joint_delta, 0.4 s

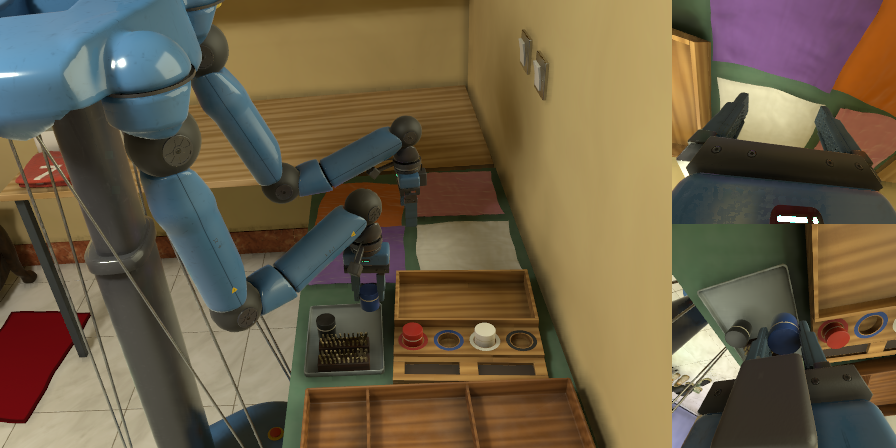R joints -34 3 108 0 -111 -48, 381 -9 885, -1 0 -100, 99 -14 -1, 42. L joints 9 14 97 0 -111 -9, 507 287 900, 0 0 -100, 0 100 0, 94. Torso joints 725. Base. Camera 345 -1132 1798, -1 84 -54, 100 -4 -9

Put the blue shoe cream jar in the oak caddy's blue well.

R609576406496520390495
